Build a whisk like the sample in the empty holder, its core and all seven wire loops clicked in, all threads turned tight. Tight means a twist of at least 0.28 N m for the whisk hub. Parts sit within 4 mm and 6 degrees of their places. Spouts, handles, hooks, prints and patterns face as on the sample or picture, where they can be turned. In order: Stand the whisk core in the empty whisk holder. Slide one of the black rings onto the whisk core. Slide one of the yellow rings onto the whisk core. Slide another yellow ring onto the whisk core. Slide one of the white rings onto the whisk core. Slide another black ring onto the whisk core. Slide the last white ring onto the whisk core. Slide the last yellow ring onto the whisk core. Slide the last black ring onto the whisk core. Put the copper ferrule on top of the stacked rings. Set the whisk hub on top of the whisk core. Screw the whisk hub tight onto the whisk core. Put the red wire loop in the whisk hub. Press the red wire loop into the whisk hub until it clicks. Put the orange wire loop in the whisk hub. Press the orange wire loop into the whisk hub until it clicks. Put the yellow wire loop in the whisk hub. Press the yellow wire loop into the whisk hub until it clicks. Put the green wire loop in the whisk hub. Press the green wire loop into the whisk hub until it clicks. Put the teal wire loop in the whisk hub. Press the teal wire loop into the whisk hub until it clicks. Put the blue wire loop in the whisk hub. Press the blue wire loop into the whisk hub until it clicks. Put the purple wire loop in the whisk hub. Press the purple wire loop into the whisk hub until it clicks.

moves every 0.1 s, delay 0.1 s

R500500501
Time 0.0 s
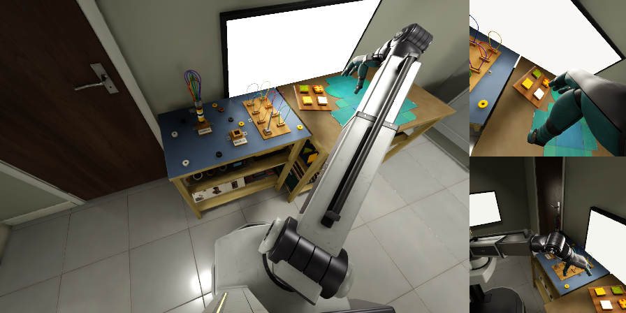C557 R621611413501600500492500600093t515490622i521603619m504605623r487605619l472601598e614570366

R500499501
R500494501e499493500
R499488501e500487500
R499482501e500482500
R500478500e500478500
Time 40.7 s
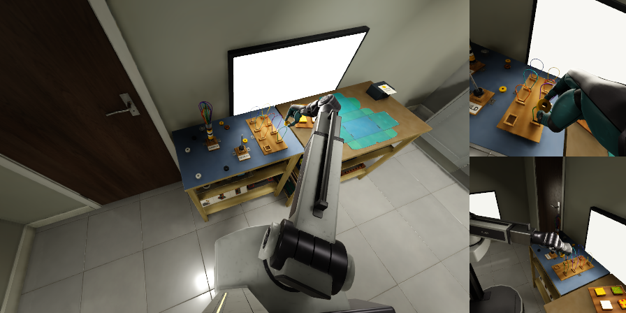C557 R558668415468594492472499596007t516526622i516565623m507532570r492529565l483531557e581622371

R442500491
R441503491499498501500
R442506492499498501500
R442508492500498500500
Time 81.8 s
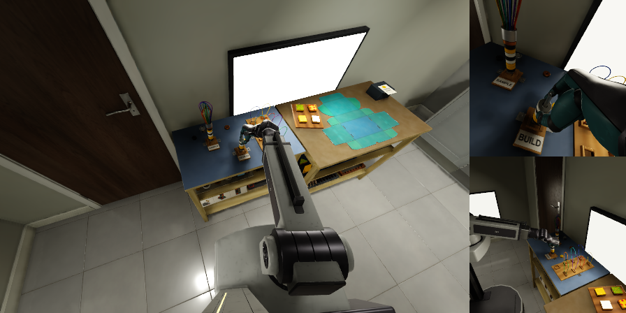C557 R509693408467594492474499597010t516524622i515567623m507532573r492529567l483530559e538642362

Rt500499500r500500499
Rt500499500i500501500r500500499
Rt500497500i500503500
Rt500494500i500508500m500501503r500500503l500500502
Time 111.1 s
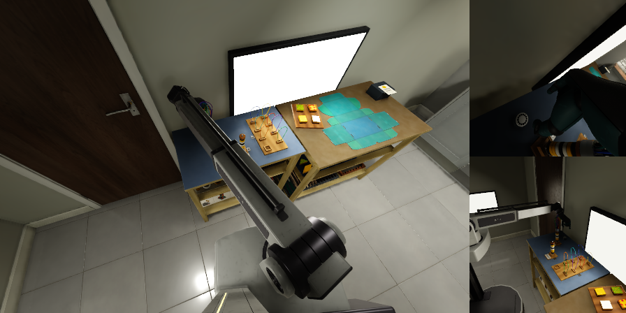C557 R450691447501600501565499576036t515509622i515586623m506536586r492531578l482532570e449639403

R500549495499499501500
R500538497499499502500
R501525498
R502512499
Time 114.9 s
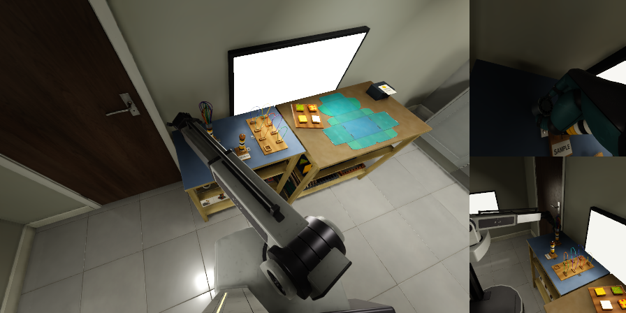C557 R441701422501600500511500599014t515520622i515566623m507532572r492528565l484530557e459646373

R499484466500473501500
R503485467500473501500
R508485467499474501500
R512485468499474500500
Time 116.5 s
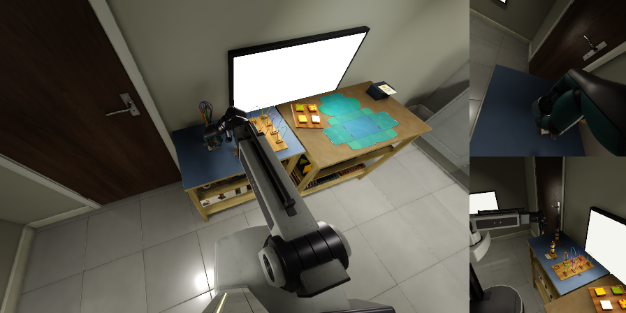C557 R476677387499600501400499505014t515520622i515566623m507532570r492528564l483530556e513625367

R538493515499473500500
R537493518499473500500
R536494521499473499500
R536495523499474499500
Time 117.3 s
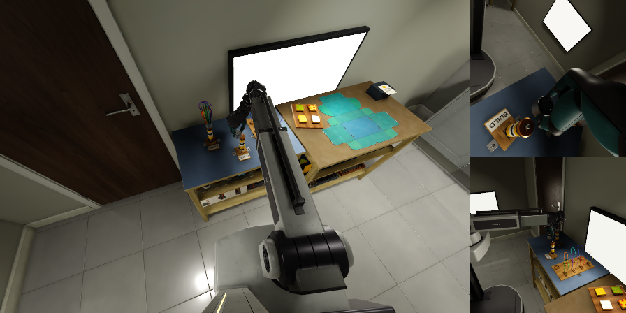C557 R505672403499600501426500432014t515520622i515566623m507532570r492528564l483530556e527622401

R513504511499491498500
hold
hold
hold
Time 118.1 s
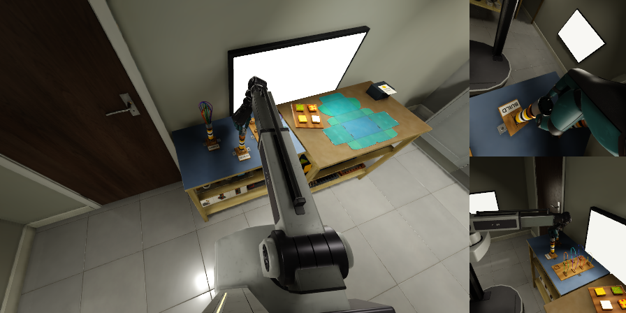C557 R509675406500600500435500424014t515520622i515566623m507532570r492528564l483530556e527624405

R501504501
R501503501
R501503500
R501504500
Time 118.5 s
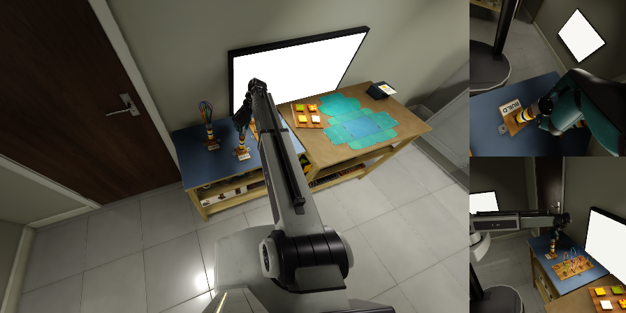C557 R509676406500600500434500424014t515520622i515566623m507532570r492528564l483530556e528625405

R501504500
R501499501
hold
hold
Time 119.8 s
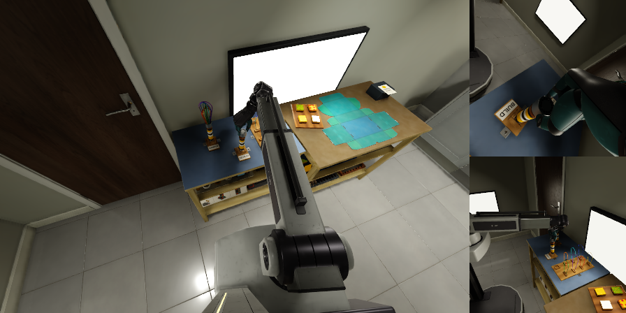C557 R509677407500600500406500466014t515520622i515566623m507532570r492528564l483530556e536626393

R500502503500555500500
R501502502501556500500
R501502502501556500500
R502501502500555500500
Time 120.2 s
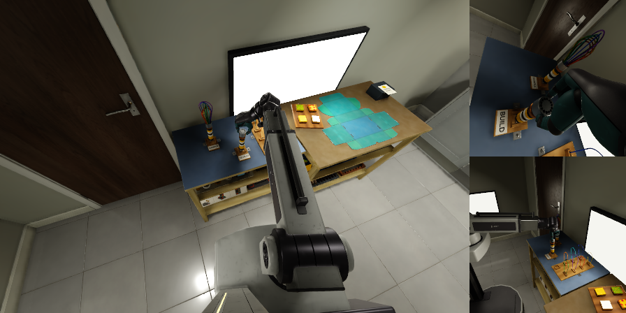C557 R509677408500600499412501547014t515520622i515567623m507532570r492528564l483530556e535626371

R502500501501552500500t502521494i504478494r499501498l500501501
R502499501501543500500
R501498501501530500500
R501496501501516499500
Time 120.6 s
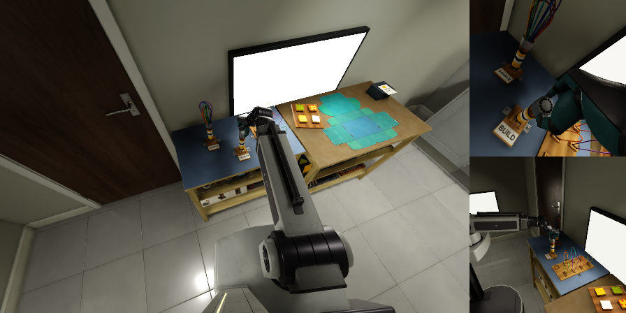C557 R509677408499600499462500593014t514520621i517566623m507532570r492529564l483531556e527626359

R501494500
hold
hold
R501497500t504520495i501481495
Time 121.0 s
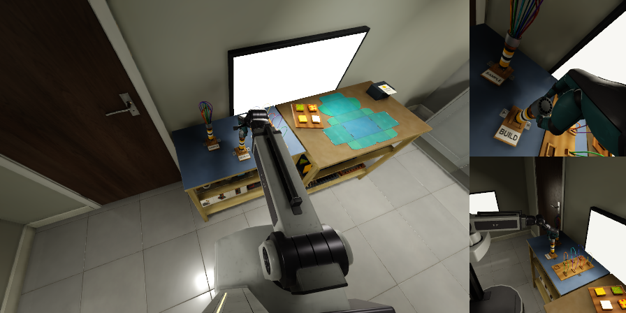C557 R509677408500600500470500596014t513520622i517566623m507532570r492529564l483531556e526625358

R501499500499499500500t502509498i500491498r500500499
R501498500497488499500t499500500i501500500r500499500l500500499
R501497501495475498500t500499500i501500500r499500500l500500499
R501498500495462497500t499499500i501500500r500501500l500500501
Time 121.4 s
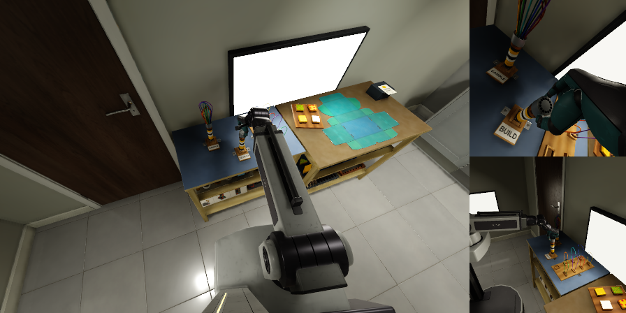C557 R509677408502600497453504588017t514519622i517569623m507532570r492528564l483531555e528624362

R500500500495452496500t499499500r500501500l500500501
R499502499496448496500t500498500i500499500m500500501
R500503498497448495500t500495500i500504500m500500504r500500502l500500502
R500502498498447494500t501495500i499508500m500502509r500501507l501499506
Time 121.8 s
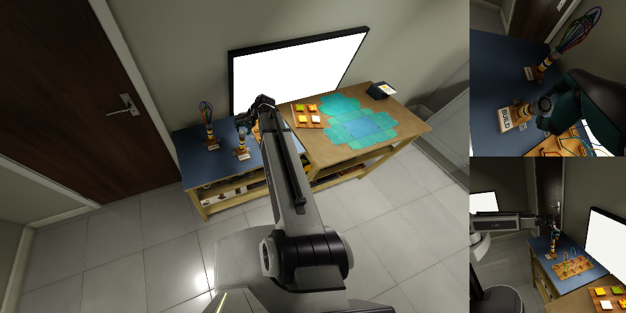C557 R509677407513599497406513532021t514517622i517573623m507532572r492529565l482531557e532623379

R500501499499447494500t501498500i498508499m500502509l500500510
R500501499499448497500t501501500i498504499m499503509r500501506l500500505
R500501499499448499500t501502500i499500500m499502507r499502504l500500505
R502501499500448499500m500501503r500501503l500500505
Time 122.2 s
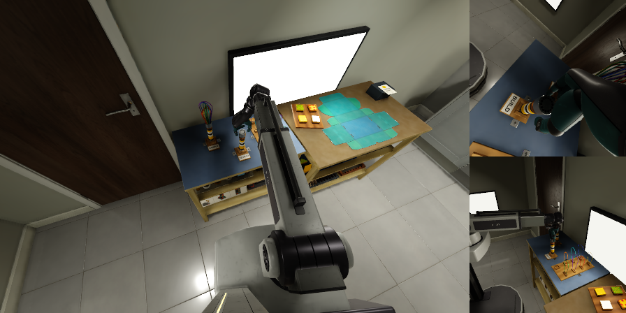C557 R509677407516598509412518456027t515515622i515580623m506535583r492531574l482531564e527623394

R502500499500448499500m500501503r500501503
R502500499500448500500r500500502
R502501499500449500500m500501502r500500502l500501502
R502501499500457499500
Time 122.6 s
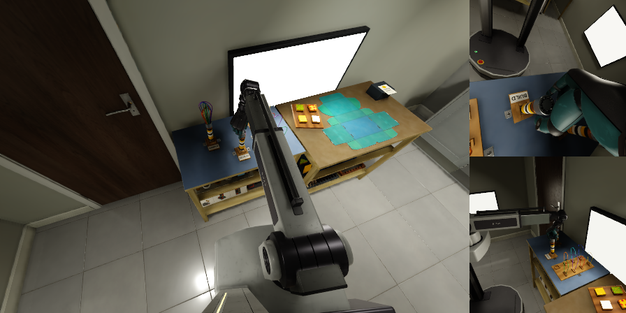C557 R509677406504598518469519407026t515516622i515579623m506536586r492531577l482531569e517622400

R502501500500469499500
R502500501500483499500l500501501
R501500501l500501501
Rl500501501
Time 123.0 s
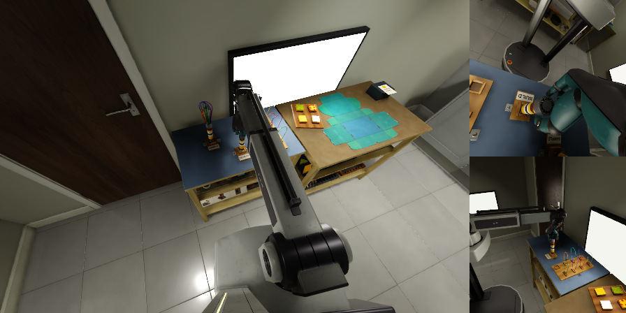C557 R510677407500598519499519402026t515516622i515579623m506536586r492531578l482532570e512622400

hold
R501500500500500500500
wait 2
Rt500502500i500503500
R501500501t500506500i500499500
R501500501500501500500t500509500i500496500
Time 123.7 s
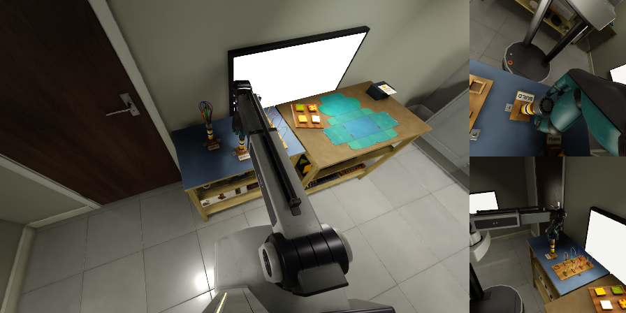C557 R510677406500598519498519402025t515518622i515580623m506536586r492531578l482532570e512623400

R501500501500503500500t500509500i500493500
R500500500500513500500t500498500i500494500
R500500500500525500500t500496500i500494500
R500500501500538500500t501501500i500494500
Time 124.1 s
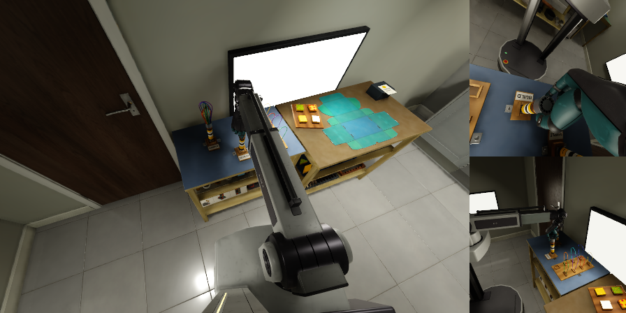C557 R510677406504598519479519404019t515520622i515573623m506536586r492531578l482532570e515623400

R500500502500548500500t501507499i501490499m500499499r500499498l501500499
R499500503500553501500t501513497i501486498m500498496r500499496l501499496
R499500503500554501500t501513497i502483497l502499496
R500500504500554500500m500498496r500499496l502499496
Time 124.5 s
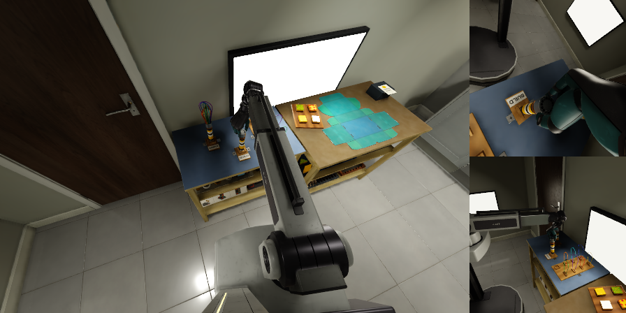C557 R509677407516598511418519446015t516523622i516571623m507535583r492531575l483531567e525623395

R501500504500554500500m500498496r500499496l502500496
R501500504501554500500i501484497m500499496r500499496l501499496
R502500504501555500500m500499496r500499496l501499496
R503500504501555500500t500512497m500499496r500499496l500499496
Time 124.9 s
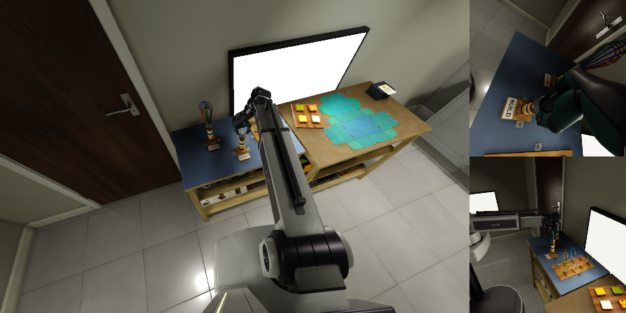C557 R509677407518598493408519533014t516523622i516571623m507533578r492529571l484530561e530623382

R504500503501554500500m500499496r500499496
R504500503500553499500m500499496r500499496
R505500503500554499500m500499496r500499496l500501498
R505500502501554499500
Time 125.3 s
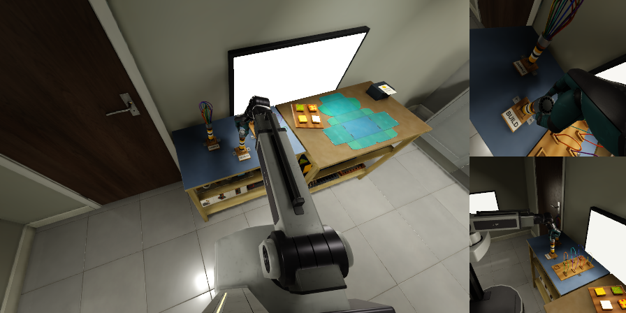C557 R509677407509598482452520586013t517523622i516571623m507532574r492528567l483530558e526622370

R505500501500554498500t498512497m500500497r500500497
R505500501500554498500
R505500500500554498500
R505500499499554499500
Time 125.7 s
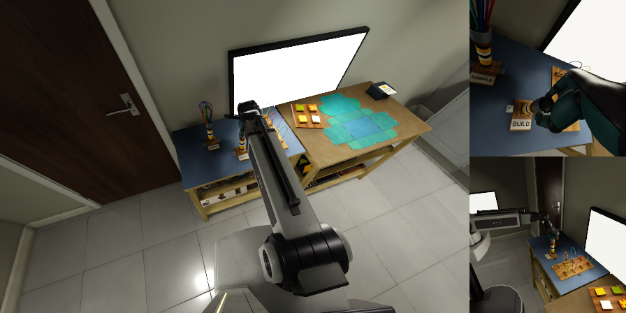C557 R510677407493598482530519593014t517522622i516571623m507532571r492528565l483531557e515622366

R504500499499554499500m500501499r500501498
R504500498499554498500
R503500498499554498500
R502500497499554499500
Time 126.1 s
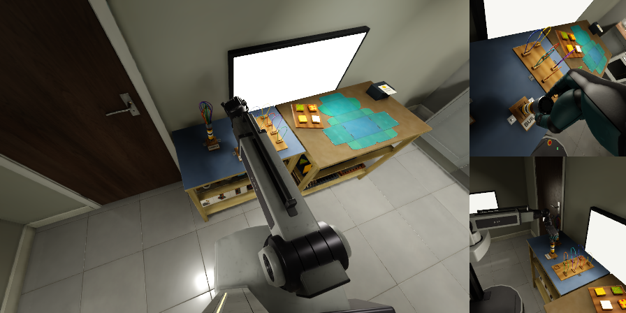C557 R510677407482598492589519542015t517522622i516570623m507533570r492529564l483531557e504622373

R502500497499554500500
R501500498498554500500
R501500498498554500500
R500500498499554500500
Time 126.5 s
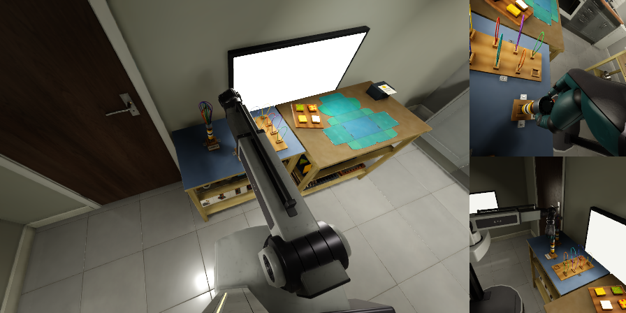C557 R510677407483598509586520453015t516521622i516569623m507533570r493529564l483531557e501623386

R499500498499552500500
R499500499499543500500
R500500500499532500500
R500500500499517500500t499512497i501489498
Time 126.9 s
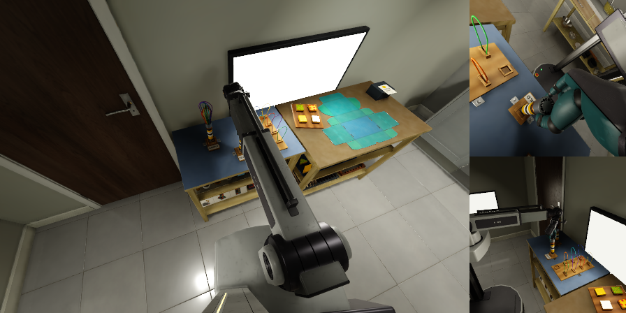C557 R510677406491598516549519415015t514521622i515569623m507533570r493529564l483531557e505623396

R500500500500506501500t500508498i501493499
Rt500507498m500500502r499501500l501500502
Rt500509498i501492499m500500503
Rt500508498i500493499m500500501
Rt500503500i500498500m500500499r500500499l500500499
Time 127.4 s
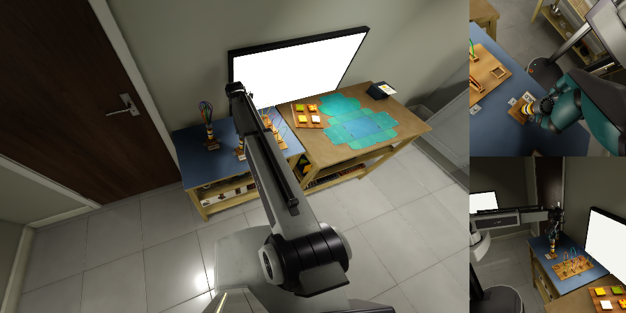C557 R510678406491598517544519412015t514521622i516570623m507533572r492529565l483531558e506623397

R500500501500498500500t500499500i500501500m500500498
R501500501500488500500
R501500501500474500500t500499500
R502500501501460500500t500499500i500501500
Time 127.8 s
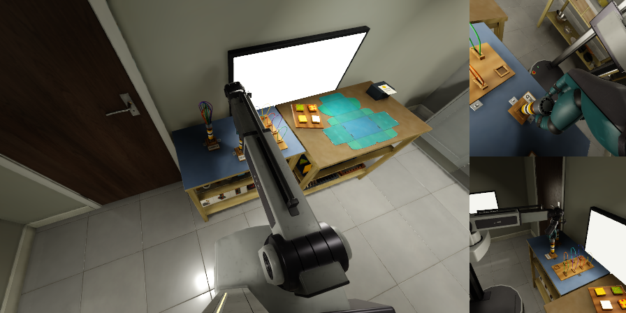C557 R510677406488598514561519423018t515519622i516572623m507533570r492529565l483531556e504623395

R502500502501451500500t500497500i500503500
R502500502501447500500t500496500i500506500m500500504r500500503l500500502
R502500502501446500500m500502509r500501507l500501505
R502500503501446500500t500499500i499503500m500502509r499501506l500501510
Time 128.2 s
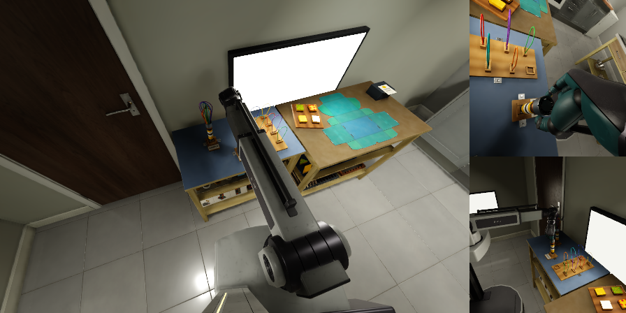C557 R510678407480598502597520488024t515516622i516577623m507533574r492529568l483531559e501623382

R501500503501446500500m499503509r499502508l500500509
R500500503501446500500m500501503r499501503
R500499502501446501500m500501503r500501503l500500504
R500499502501446501500m500501503r500500502
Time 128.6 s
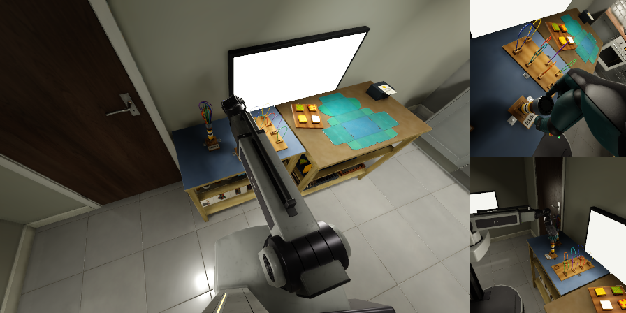C557 R510678407487598485568520570026t515516622i515578623m507535582r491531576l482531568e507622370

R500500502502446501500r500500502l500501502
R499500502502446501500m500501503l500501502
R499499502501446501500r500500501l500501502
R499499502501446501500m500500502l500501502
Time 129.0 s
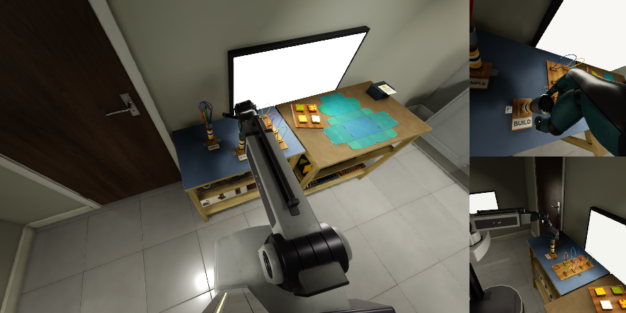C557 R510678407502598480495520598026t515516622i515578623m507536586r491531578l482532570e518622366

R500500501501447502500
R500500501500447502500
R499500501500446501500
R499499500500446501500
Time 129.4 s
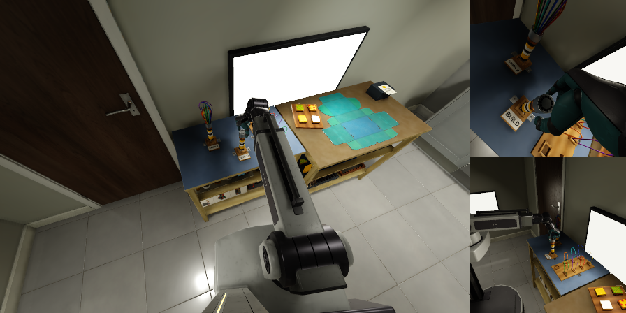C557 R510678407515598486432520570026t515516622i515578623m507536587r491531578l482532570e527622373

R499499499500446501500
R499500499500446502500
R500500500499446501500
R501500500499446501500
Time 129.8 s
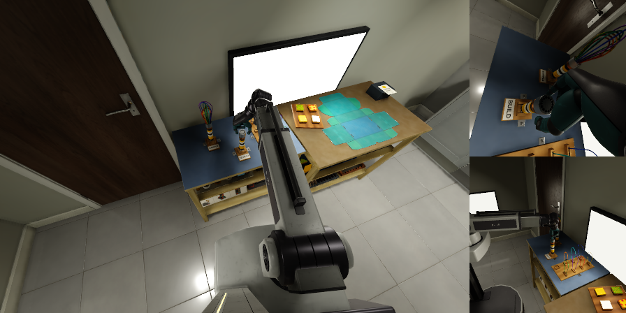C557 R509678407520598502402520498026t515516622i515578623m507536587r491531578l482532570e529623386

R501500499499446501500
R502500499499446500500
R502500499499446500500
R502500499499446500500
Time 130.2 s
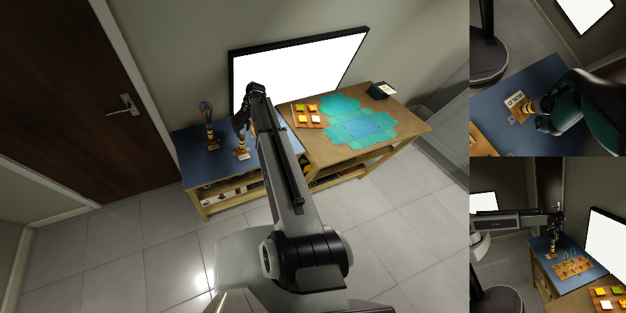C557 R510678407511598516443520420026t515516622i515578623m507536587r491531578l482532570e523623398

R502500499499448500500
R502499500500457500500
R502499500500467499500
R501500500499482499500
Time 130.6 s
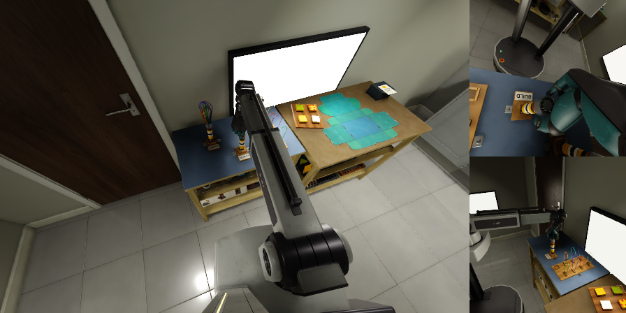C557 R510677406501598520494520402026t515516622i515578623m507536587r491531578l482532570e513623400

hold
hold
R501500501500500500500
hold
hold
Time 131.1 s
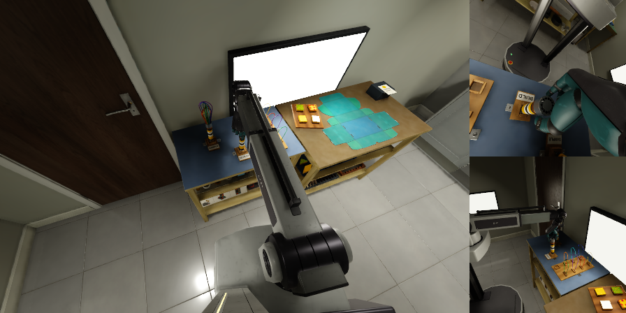C557 R510678407500598519499519402026t515516622i515578623m507536587r491531578l482532570e512623400

Rt500501500i500502500
R501499501500501500500t500505500i500498500
Rt500508500i500494500
R500500500500503500500t500510500i500491500
R500500500500512500500t500503500i500492500
R500500501500524500500
